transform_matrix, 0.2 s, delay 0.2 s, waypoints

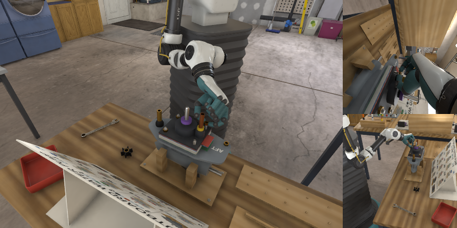R 474 -343 209, 36 -62 -70, 87 50 -1, 2, tips 18 35 106, 18 58 108, 6 45 63, -10 43 56, -22 42 51. Base. Camera 797 -609 562, -71 35 -61, 44 90 1
matrix: -0.352 0.865 0.357 0.474 0.600 0.501 -0.623 -0.343 -0.718 -0.005 -0.696 0.209; gripper: 0.002; thumb: 0.018 0.035 0.106; index: 0.018 0.058 0.108; middle: 0.006 0.045 0.063; ring: -0.010 0.043 0.056; little: -0.022 0.042 0.051
base: 0.000 0.000 0.000

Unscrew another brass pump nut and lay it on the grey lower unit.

matrix: -0.332 0.880 0.339 0.476 0.617 0.475 -0.627 -0.343 -0.713 0.001 -0.701 0.214; gripper: 0.000; thumb: 0.018 0.040 0.103; index: 0.020 0.052 0.105; little: -0.021 0.041 0.051
